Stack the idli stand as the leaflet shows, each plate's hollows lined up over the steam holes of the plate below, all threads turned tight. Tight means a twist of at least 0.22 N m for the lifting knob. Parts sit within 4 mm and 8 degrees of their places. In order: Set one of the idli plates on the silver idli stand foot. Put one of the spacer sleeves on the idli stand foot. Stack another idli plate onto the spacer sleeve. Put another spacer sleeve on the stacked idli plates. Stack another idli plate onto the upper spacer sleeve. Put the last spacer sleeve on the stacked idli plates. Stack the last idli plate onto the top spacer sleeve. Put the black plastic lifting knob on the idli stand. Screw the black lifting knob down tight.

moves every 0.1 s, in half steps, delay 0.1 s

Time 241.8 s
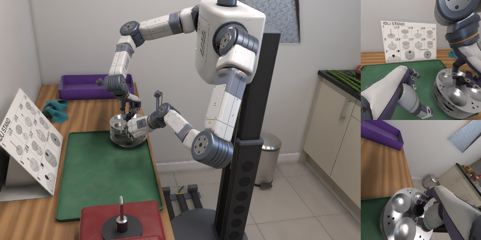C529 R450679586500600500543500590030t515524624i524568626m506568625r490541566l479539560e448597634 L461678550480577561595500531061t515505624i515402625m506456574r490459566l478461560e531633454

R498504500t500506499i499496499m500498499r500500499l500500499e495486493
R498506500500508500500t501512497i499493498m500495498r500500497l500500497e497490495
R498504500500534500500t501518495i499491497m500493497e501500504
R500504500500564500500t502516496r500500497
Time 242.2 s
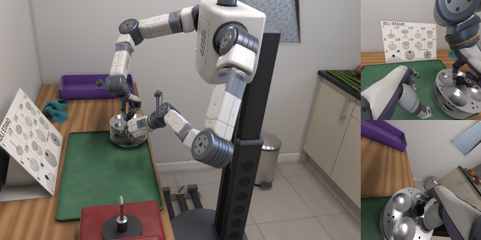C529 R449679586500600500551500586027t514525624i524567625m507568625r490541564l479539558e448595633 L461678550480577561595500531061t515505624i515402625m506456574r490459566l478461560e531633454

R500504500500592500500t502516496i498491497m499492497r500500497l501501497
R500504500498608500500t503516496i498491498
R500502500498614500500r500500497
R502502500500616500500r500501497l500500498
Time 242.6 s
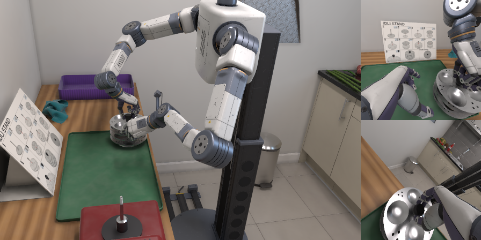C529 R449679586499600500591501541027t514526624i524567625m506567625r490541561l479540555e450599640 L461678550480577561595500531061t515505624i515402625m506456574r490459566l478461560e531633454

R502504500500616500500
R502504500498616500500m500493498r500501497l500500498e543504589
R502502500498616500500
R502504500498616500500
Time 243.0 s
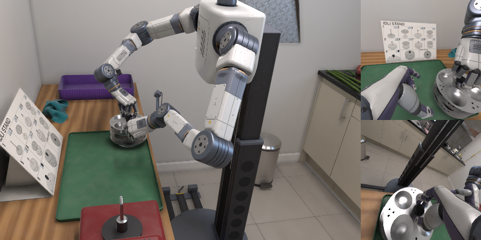C529 R449679586499600501592501461027t514525624i524567625m506567624r490541558l479540553e458601656 L461678550480577561595500531061t515505624i515402625m506456574r490459566l478461560e531633454

R502504500498616502500r500501499l500501499
R502502500498614502500e555484577
R502504500498600500500
R502504500498586500500
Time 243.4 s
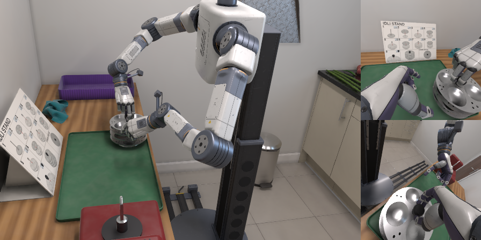C529 R449679586499600501528501404027t514525624i524566625m506567625r490542557l478541552e471599676 L461678550480577561595500531061t515505624i515402625m506456574r490459566l478461560e531633454

R502504500500578500500e537502534
R502504498500576500500e550528530
R504504499498576500500e563554524
R504504499498578502500e571568515
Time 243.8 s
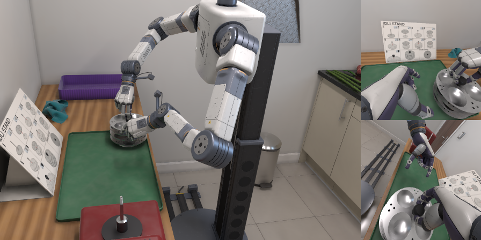C529 R449679586500600501480501402026t513525624i524566625m506567625r490542557l478541552e478600681 L461678550480577561595500531061t515505624i515402625m506456574r490459566l478461560e531633454

R502504498500584502500t505517496r499501499l500501499
R502504498500588500500
R500504498500596500500
R500504498500606502500
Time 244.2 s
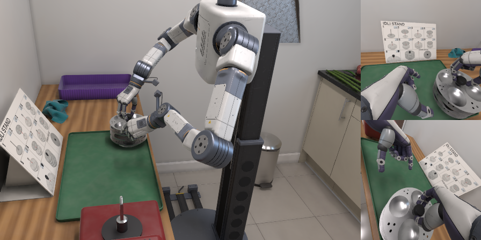C529 R449679586500600500429500430026t513525624i524566625m506567625r490543556l478542551e490613682 L461678550480577561595500531061t515505624i515402625m506456574r490459566l478461560e531633454

R502502498500598502500t503509498i499496499m500497499
R502498498500572502500t499500500i500500501m500500501
R500498498500542500500t500498500i500502500m500502500
R500498500502518500500t500496500i500504500m500504500
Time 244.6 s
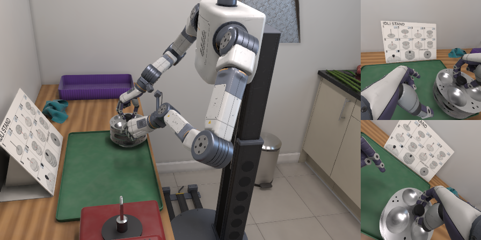C529 R449679586500600499402500482029t512524624i524567626m506568626r489543556l478542551e498629672 L461678550480577561595500531061t515505624i515402625m506456574r490459566l478461560e531633454

Rt501496500i500504499m500504499
hold
Rt501498500i500503500m500502500r500499502l501498502
R500500498500492500500t502499500m500502500r500498506l500499503
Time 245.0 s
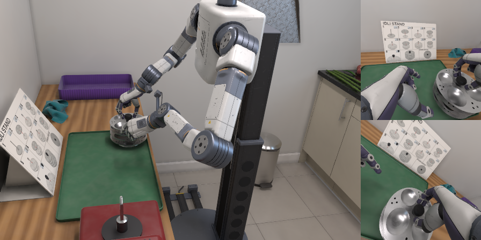C529 R449679586500600500401500487036t513520624i524571625m506572625r489543556l478542551e499632670 L461678550480577561595500531061t515505624i515402625m506456574r490459566l478461560e531633454

R500500498500476500500r500498505l500499504
R500500500500448500500i500501500r501498504l500499503
R500500500500416500500r501498504l501498504
R500500502500400500500
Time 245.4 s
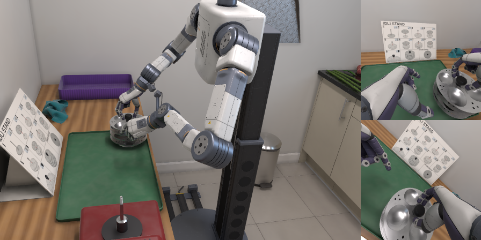C529 R450679586500600501408500462039t515520624i524573625m506574625r490540561l478540555e497627674 L461678550480577561595500531061t515505624i515402625m506456574r490459566l478461560e531633454

R500500502500398498500r500500502l501499504
R498500502498406498500r500500502l500500502e444420522
R498498500498414500500l500500502
R498498500498418500500r500501501e436432494
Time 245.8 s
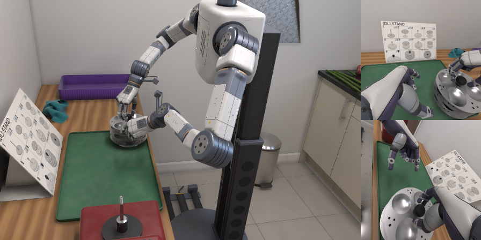C529 R450679586500600501455501411039t515520624i524573625m506574625r491539565l479539559e488611682 L461678550480577561595500531061t515505624i515402625m506456574r490459566l478461560e531633454

R500498500498420498500r499501501e432438482
R495498503500422498500
R498500500500424498500
R500500498500420500500
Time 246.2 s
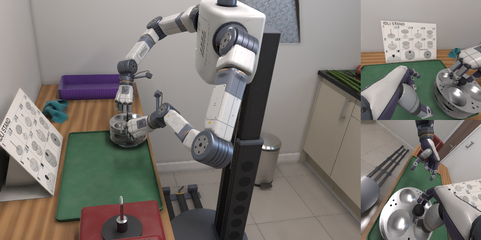C529 R449679586500600501516501401039t515520624i524573625m506574625r490540566l478539560e474600678 L461678550480577561595500531061t515505624i515402625m506456574r490459566l478461560e531633454

R500498498500406500500
R500500498500392500500e446510431
R498500498500386498500
R498500500500386498500
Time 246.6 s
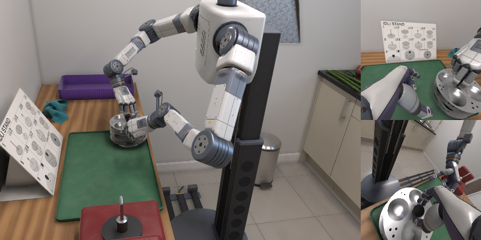C529 R449679586499600500578501437039t515520624i524573625m506574625r490540566l478539560e464602665 L461678550480577561595500531061t515505624i515402625m506456574r490459566l478461560e531633454

R500500500502384498500e447502409
R500500500502384500500
R500500500502384502500
R500500500502386502500e467488424
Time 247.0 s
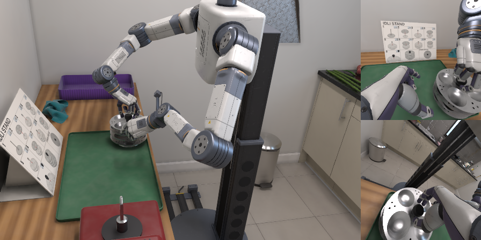C529 R449679586500600499600500505039t515520624i524573625m506574625r490540566l478539560e456602652 L461678550480577561595500531061t515505624i515402625m506456574r490459566l478461560e531633454

R500500500502384500500
R498500500502386500500t500504500i500495500m501496500
R500502500502400502500e483482453
R500500502502420502500i500495500
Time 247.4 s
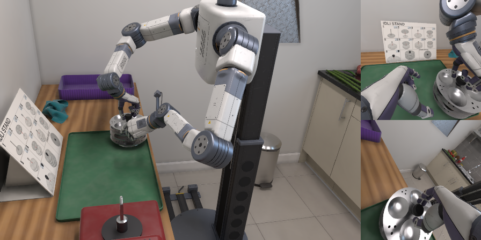C529 R449679586500600499566500576035t515521624i524571625m506572625r490540566l478539560e450600638 L461678550480577561595500531061t515505624i515402625m506456574r490459566l478461560e531633454

R500500502502456500500t500503500i500495500m500496500
Rt500503501i499500500m500496501
R498504500t500498501m500496501
R498506500500508502500t500498500m500495500
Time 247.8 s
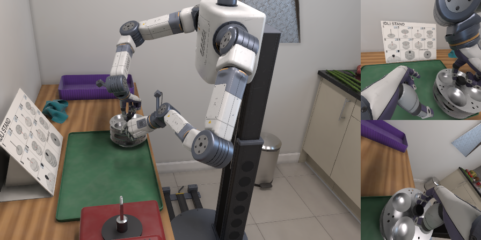C529 R449679586500600500542500591030t515524624i524569626m507568625r490540566l478539560e448597634 L461678550480577561595500531061t515505624i515402625m506456574r490459566l478461560e531633454

R500506500500534502500t501505499i500495499m500498499
R500504498500564500500t501512498i500492499m499496498r500500497l501500498
R498502500498590500500t502517496i499490498m499493497
R498502500498606500500t502513497i499493498l501501497e517514549
